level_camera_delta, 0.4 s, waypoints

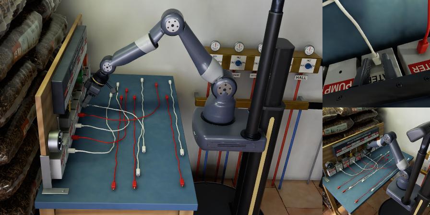R -300 836 1571, -49 87 -3, 5 0 -100, 27. Base. Camera 900, 3 47 88, 100 -6 0

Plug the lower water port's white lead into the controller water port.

R514480496500498501501 B500500500
